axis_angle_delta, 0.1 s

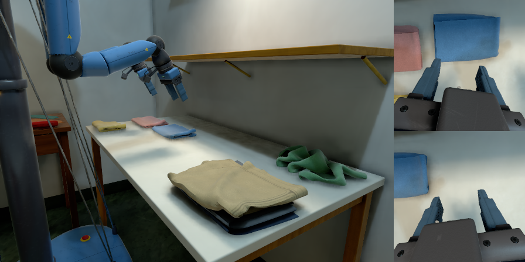R 467 -176 225, 45 0 -89, 7 -100 4, 60. L 468 103 224, 45 -8 -89, -25 -97 -4, 60. Base. Camera -48 -1110 350, 53 81 -25, 84 -54 0

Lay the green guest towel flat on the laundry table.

right position: 0.0 0.0 0.0
left position: 0.0 0.0 0.0
base: 0.0 -4.0 0.0
